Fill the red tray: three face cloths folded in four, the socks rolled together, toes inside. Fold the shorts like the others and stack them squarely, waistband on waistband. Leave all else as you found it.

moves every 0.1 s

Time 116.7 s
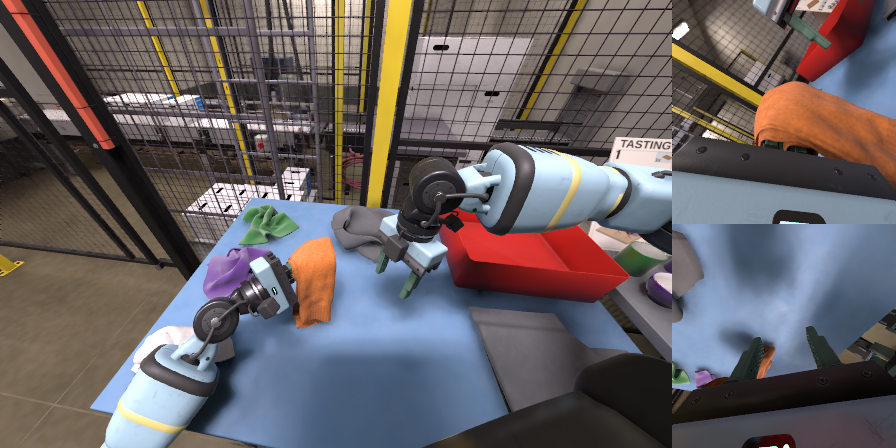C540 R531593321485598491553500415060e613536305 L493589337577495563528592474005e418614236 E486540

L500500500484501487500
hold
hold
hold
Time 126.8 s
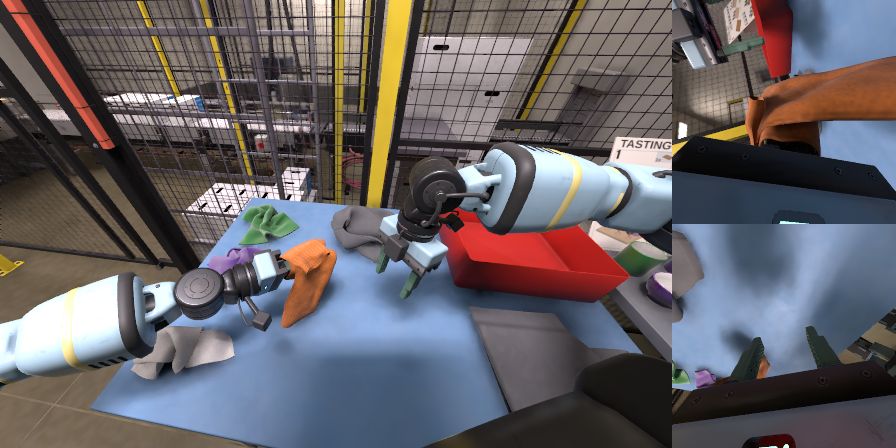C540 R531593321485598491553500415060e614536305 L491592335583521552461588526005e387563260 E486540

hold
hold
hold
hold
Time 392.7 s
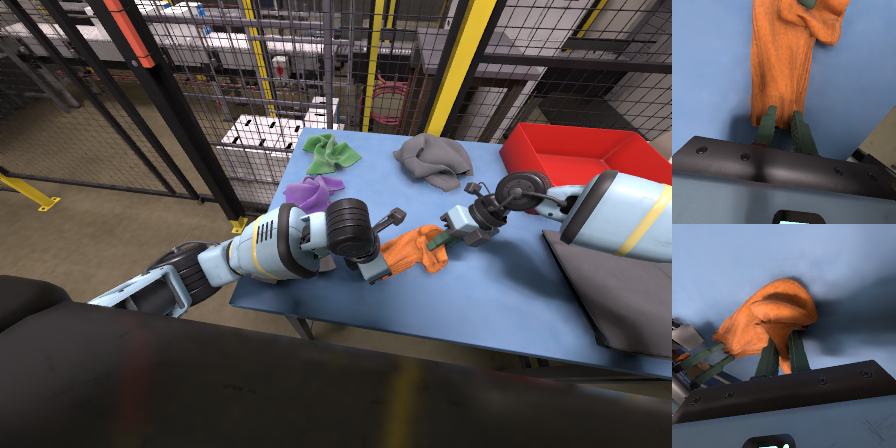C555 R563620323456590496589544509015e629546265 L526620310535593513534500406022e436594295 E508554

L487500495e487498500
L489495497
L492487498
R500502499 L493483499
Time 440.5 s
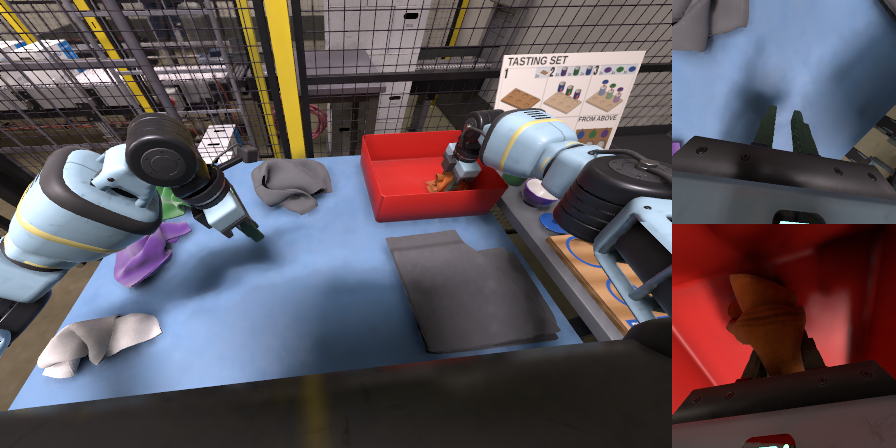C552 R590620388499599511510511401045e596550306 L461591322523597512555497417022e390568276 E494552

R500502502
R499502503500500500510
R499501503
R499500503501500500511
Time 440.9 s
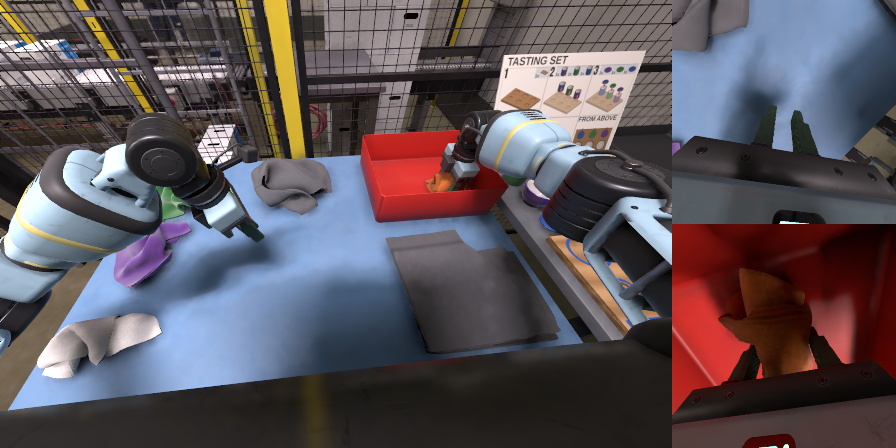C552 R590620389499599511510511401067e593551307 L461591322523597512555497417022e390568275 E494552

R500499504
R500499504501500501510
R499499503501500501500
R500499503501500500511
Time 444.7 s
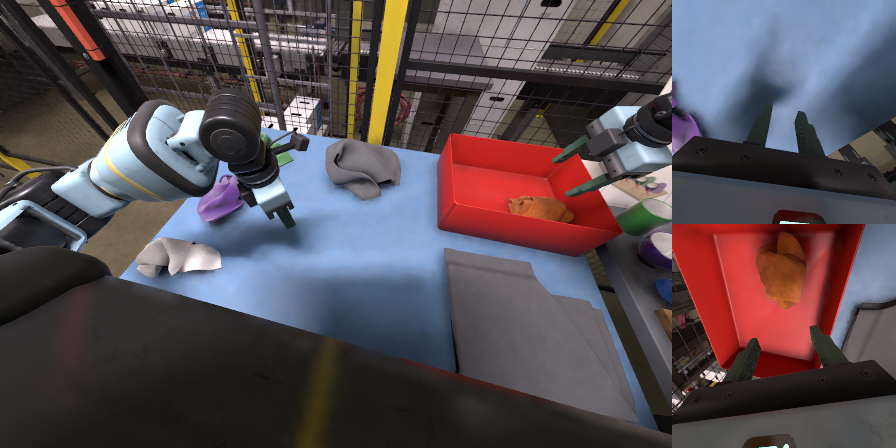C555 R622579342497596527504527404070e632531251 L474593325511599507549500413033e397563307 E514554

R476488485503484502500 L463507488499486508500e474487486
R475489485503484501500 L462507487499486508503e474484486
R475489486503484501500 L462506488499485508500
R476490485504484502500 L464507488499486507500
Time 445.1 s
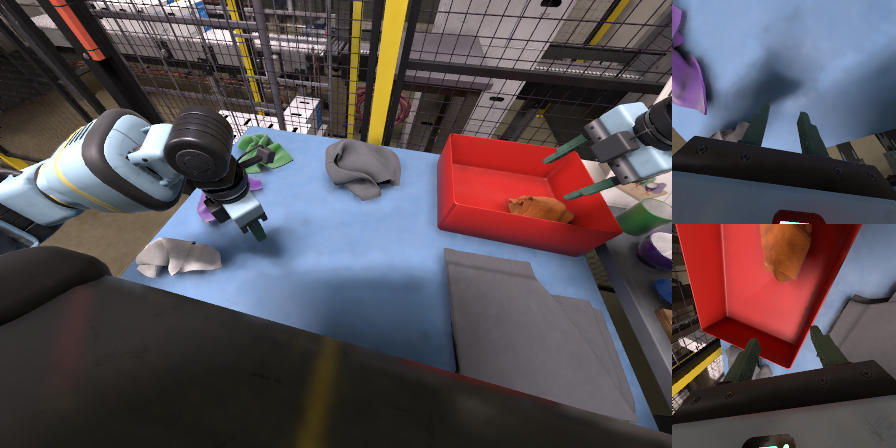C555 R611574336488595530526532409070e636530245 L457596320498600507567507426040e385558300 E514554

R477493487505486504500 L475507491500489506500
R479498488506488505500 L485507493501491504500
R479500490506488506500 L490507495501493503500
R479500490506487506500 L490507495501493504500
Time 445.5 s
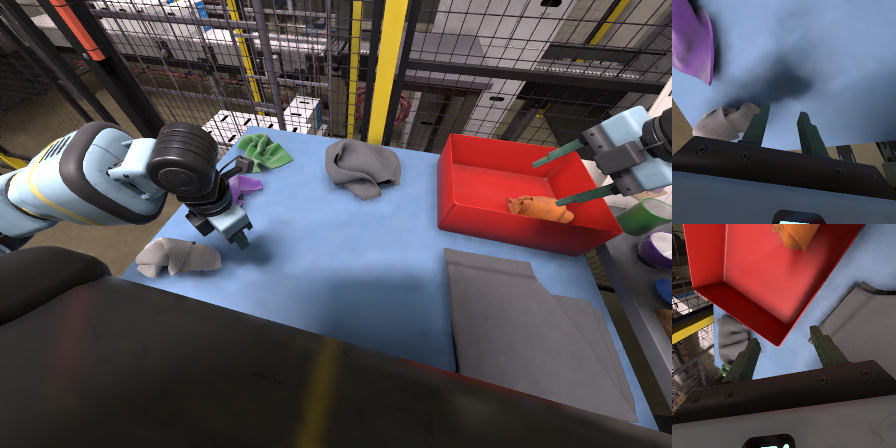C555 R601572330476591535541542419070e638532238 L449599317491599507576512436040e380557296 E514554

R478500490507487506500 L490508495502493504500
R479501489507488506500 L490507494502493503500
R479500489506488506500 L490507494502493503500
R479500489506488506500 L490507494502493503500
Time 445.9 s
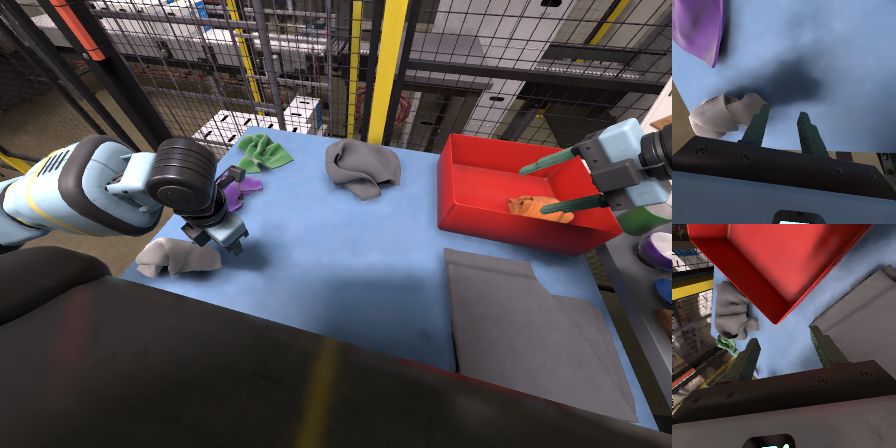C555 R592572326461584538551554433070e640535233 L445602314485598509582518446040e378558294 E514554

R478500490507488506500 L490507495502493503500
R479500490507488506500e502503493 L490507495501493503500
R479500489506488506500 L490507494501493504500
R479499489506488506500 L490507494502493504500
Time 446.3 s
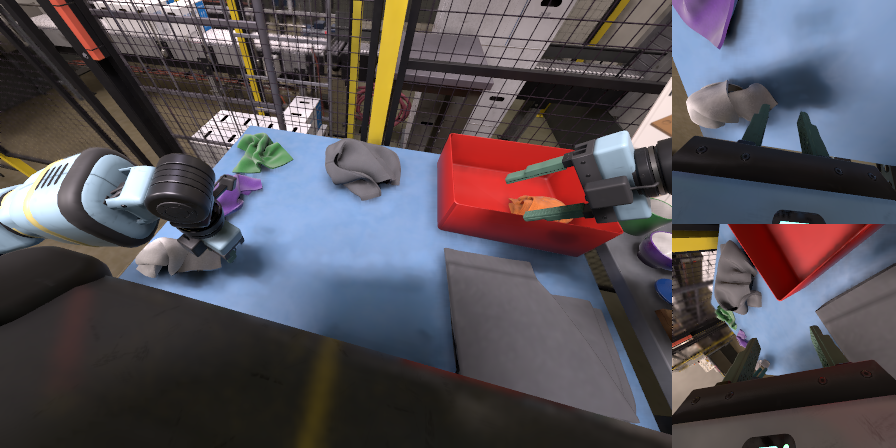C555 R582572321447576537557565449070e642537230 L440605311479597509586523455040e377558291 E514554

R478500489507488506500 L490507495502493503500
R478501490507488506500 L490508495502493503500
R479500490506487506500 L490507494502493503500
R480500490506488505500 L491506494502494503500
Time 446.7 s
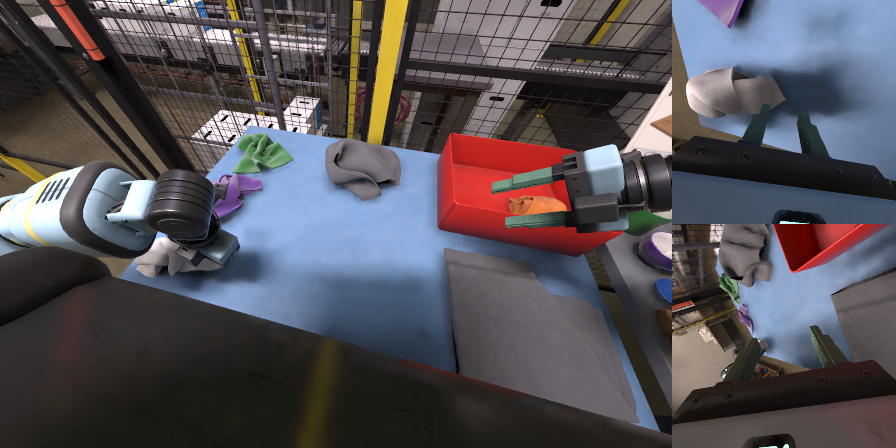C555 R573572316434567533559574467070e642541228 L436608309473596510589529466040e375559289 E514554

R488500494504493503500 L494504497501496502500
R496500498
R500500500
hold
hold
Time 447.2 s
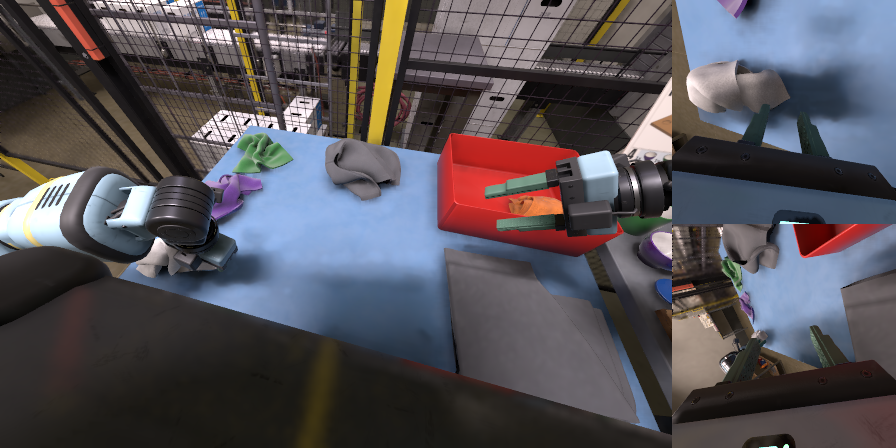C555 R570572315430564531559577474070e642542228 L434609308471595510590531469040e374559288 E514554

hold
L493509505500502500503
L487518510500504500500
L490518507
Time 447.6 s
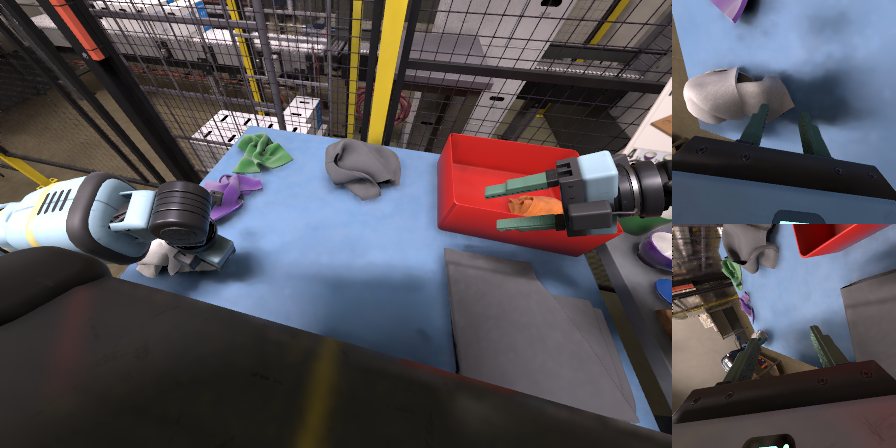C555 R570572315430564531559577474070e642542228 L431614311471595511589531466043e373558286 E514554

L497514502
L500512500
L501511500
L500507500
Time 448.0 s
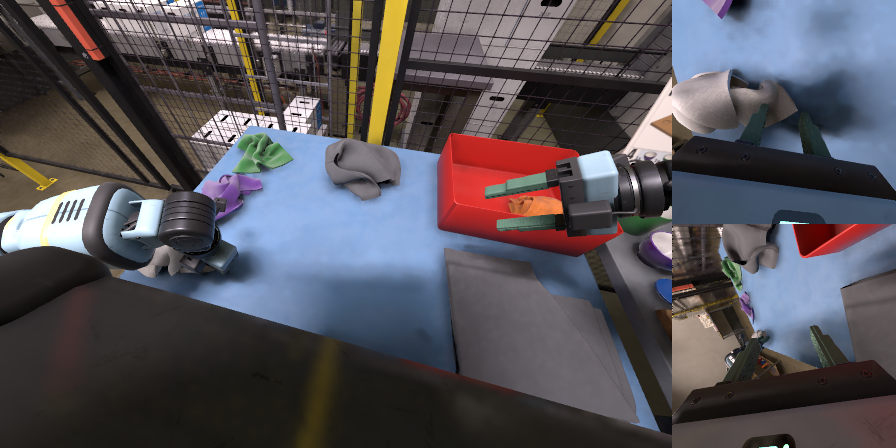C555 R570572315430564531559577474070e642542228 L430619311471595511589531466043e372560285 E514554

L500503499500500500491
L499502500
L498502501500500500488
hold
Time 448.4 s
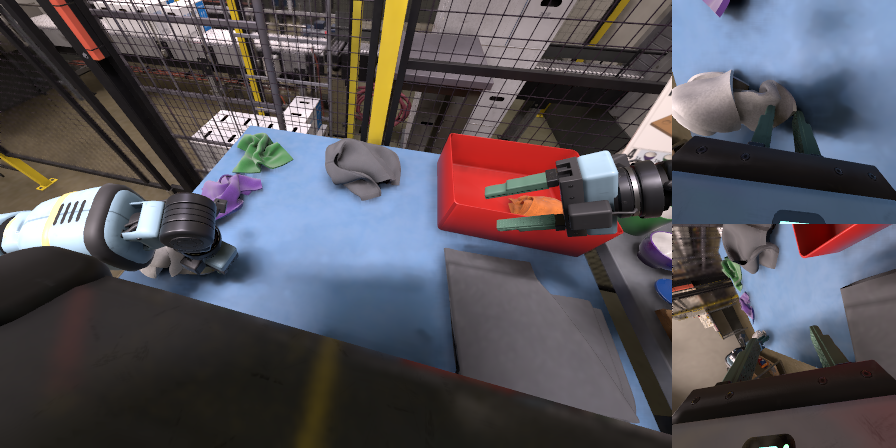C555 R570572315430564531559577474070e642542228 L430620311471595511589531466026e372560285 E514554

L498502501500500500490
L498502501
L498501501500500500492
L498501501
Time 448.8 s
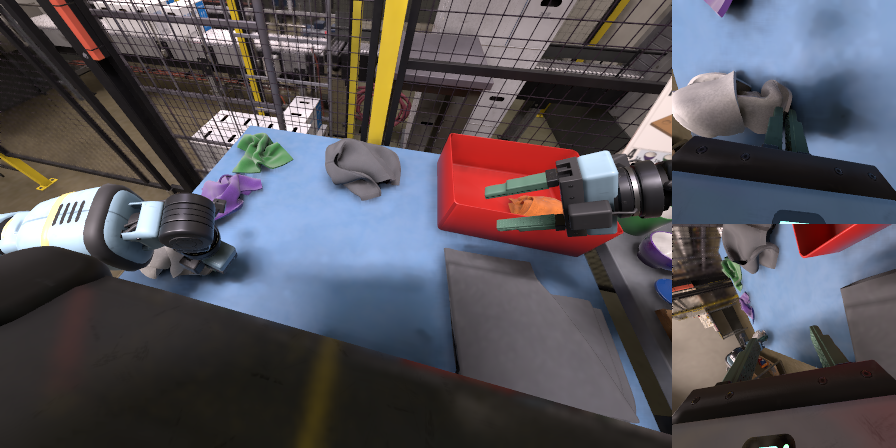C555 R570572315430564531559577474070e642542228 L429620311471595511589531466006e372560284 E514554

L499502501500500500495
L499502501
L498502500
hold
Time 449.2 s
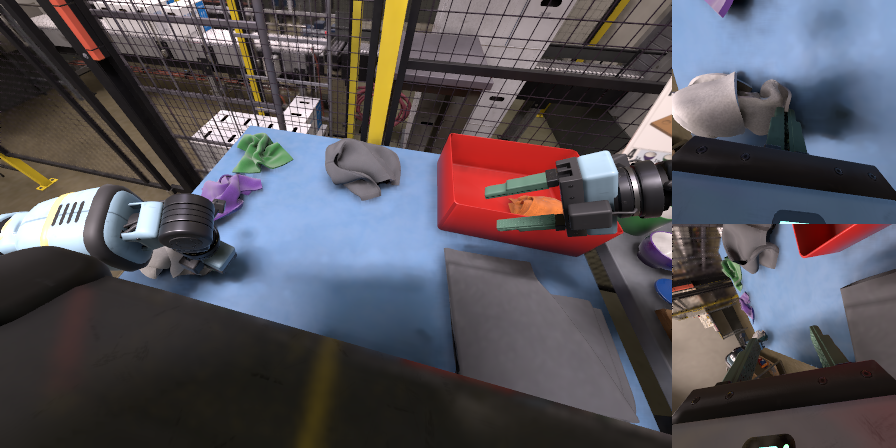C555 R570572315430564531559577474070e642542228 L429621312471595511589531466003e371559284 E514554

L500500500500500499500
L502492501498500495500
L503482502497500491500
L505477503496500489500
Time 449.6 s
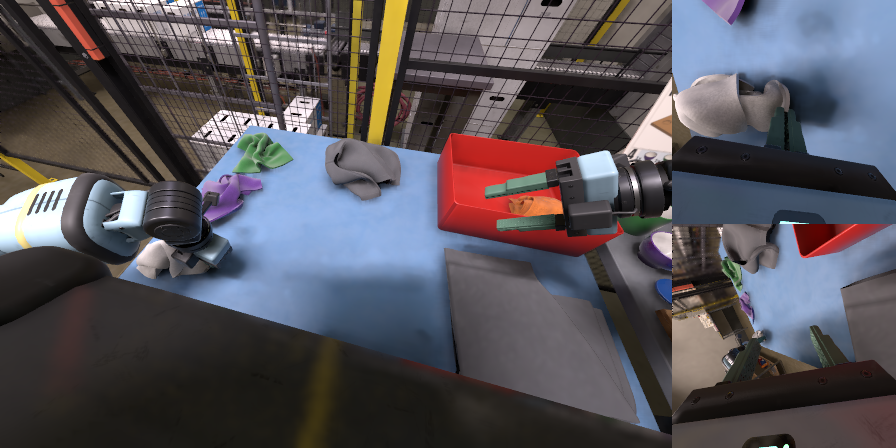C555 R570572315430564531559577474070e642542228 L430616312480598508591522465003e369556282 E514554

L505478502496500490500
L503487501497500494500
L501496500
hold
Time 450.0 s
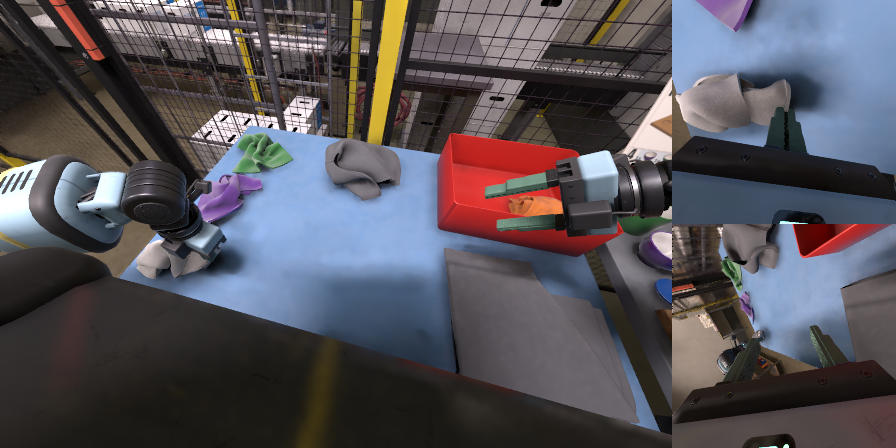C555 R570572315430564531559577474070e642542228 L431611312487599505592514465003e367552280 E514554

hold
L504481505498499493500
L509462509496498487500e492481493
L510455510496498485500e493478493
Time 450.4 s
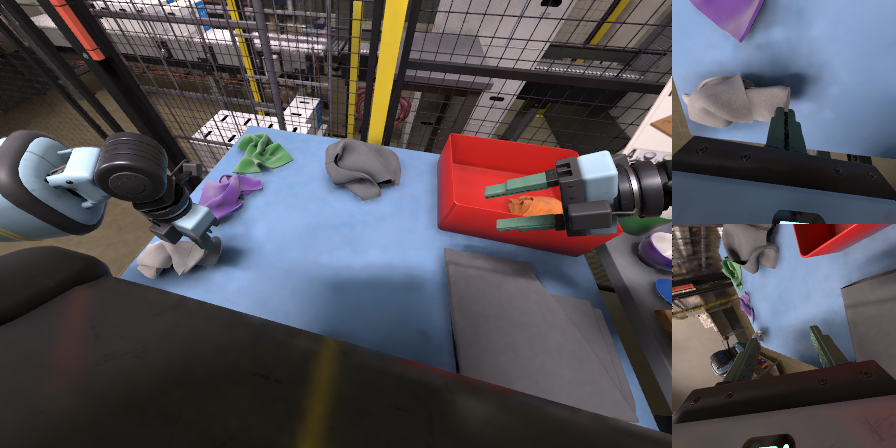C555 R570572315430564531559577474070e642542228 L433601315499600501594501466003e366548279 E514554

L510456510496498484500e496484494
L510456510495498484500e497490496
L510457510495498485500e499492499
L511456510495498485500
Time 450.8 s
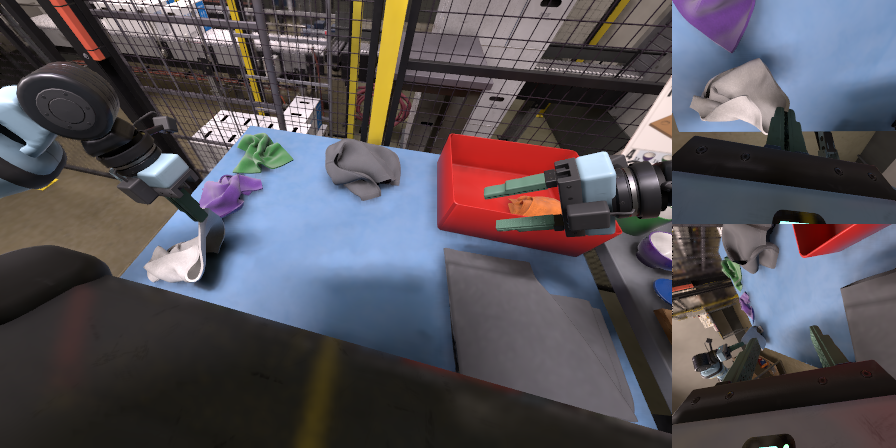C555 R570573315430564531559577474070e642542228 L438581320523597495593477470003e365543278 E514554

L511457510495498485500
L515461509495499485500
L519464509496499486500
L521466509496498487500
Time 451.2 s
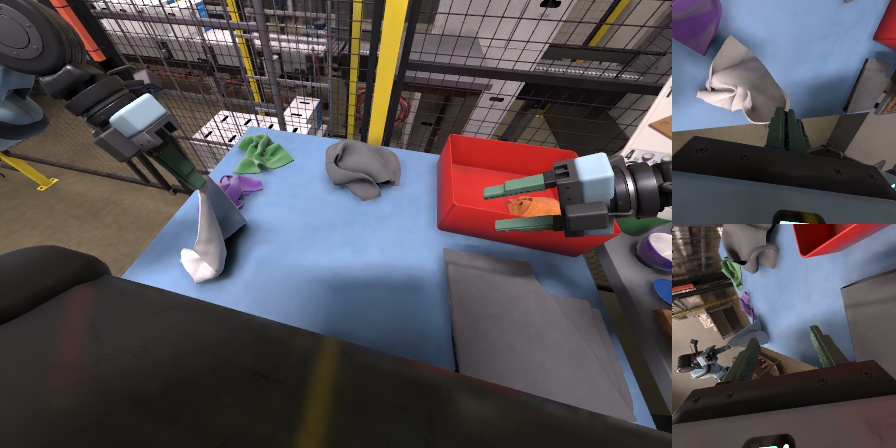C555 R570573315430564531559577474070e642542228 L445565324543590489586456474003e367543282 E514554

L521466509496499487500
L520466509496499487500
L520466508496499487500
L521467508496499486500e510499514
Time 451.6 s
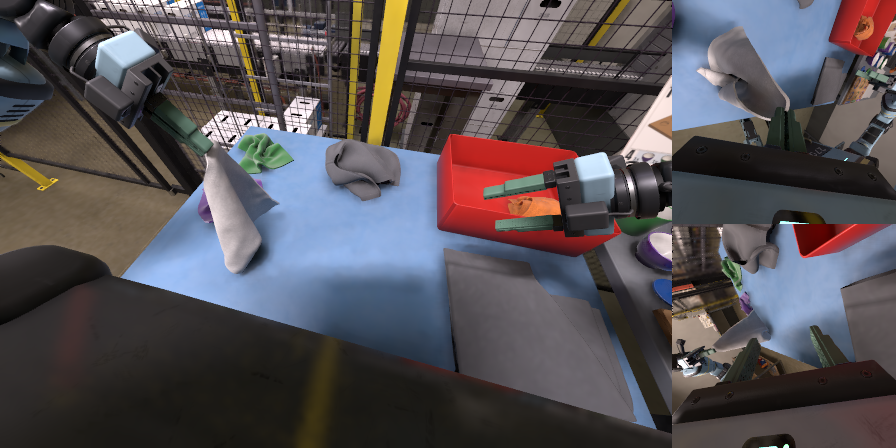C555 R570573315430564531559577474070e642542228 L454549327560579484576438479003e372544289 E514554

L521466509496499486500e510497514
L521466509496498486500
L522466509496498487500
L529468509496500488500
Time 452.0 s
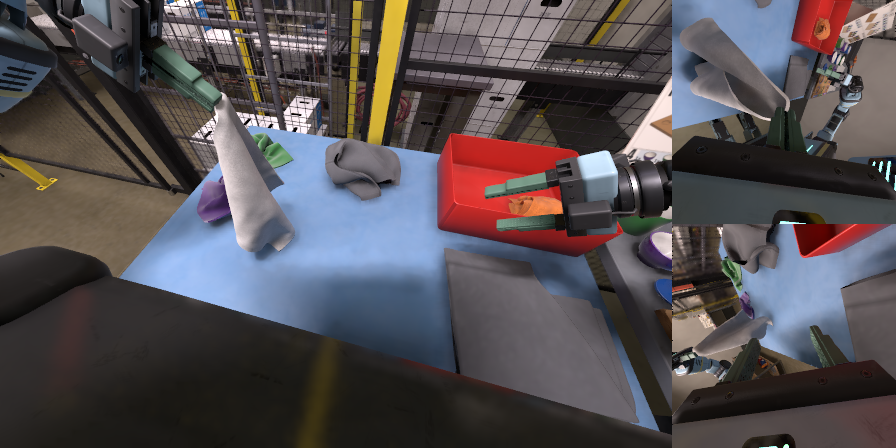C555 R570572315430564531559577474070e642542228 L464534331574564482562423484003e377543296 E514554

L537470509496500488500
L541470509497500488500
L541469508498500488500
L541470508498499489500
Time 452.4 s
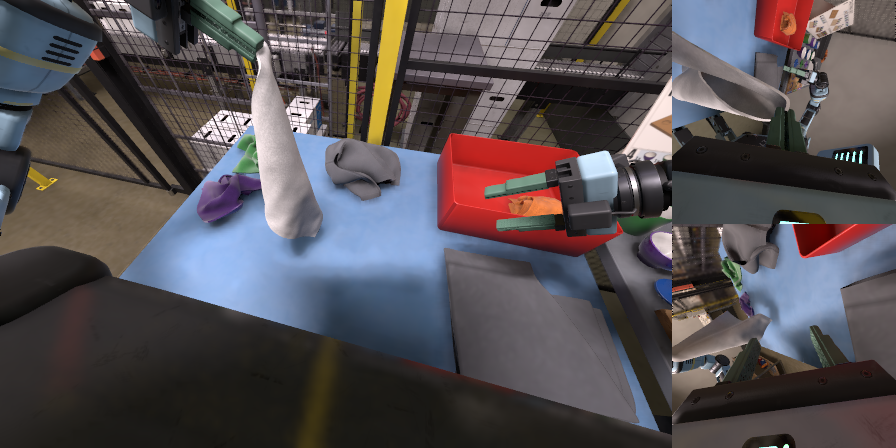C555 R570572315430564531559577474070e642542228 L482521335584549479548413488003e389543306 E514554

L538472508497499490500
L523483505498500493500
L507495502
hold
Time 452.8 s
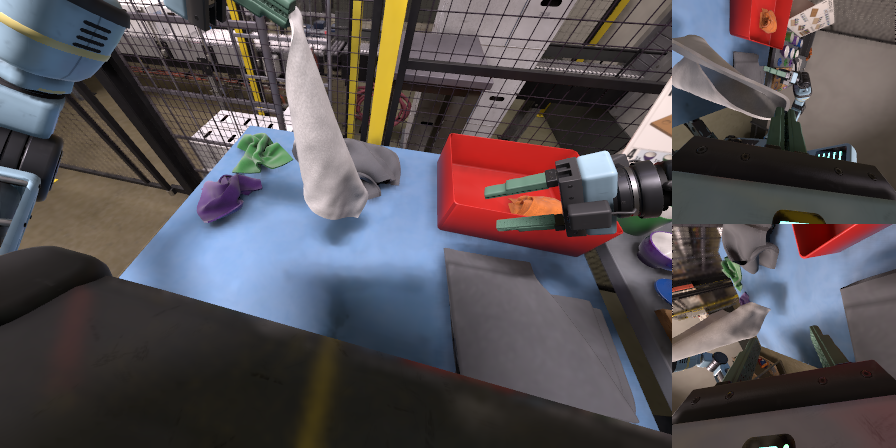C555 R570572315430564531559577474070e642542228 L490514337588542478541409490003e397542312 E514554

L499500500
hold
hold
hold
